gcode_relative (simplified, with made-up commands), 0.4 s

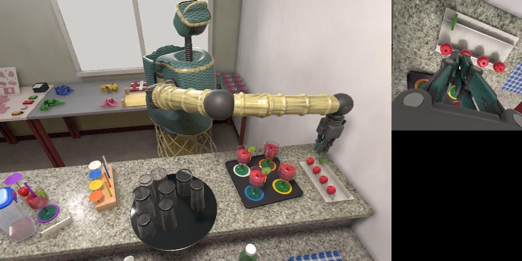R 801 216 1260, 1 0 -100, 90 -44 1, 6. Base. Camera 1094 -667 1954, -66 44 -61, 57 82 -2

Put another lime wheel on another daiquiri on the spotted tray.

G91 G1 X-70.7 Y-57.3 Z28.0 A0.0 B0.1 C2.6 S0.0
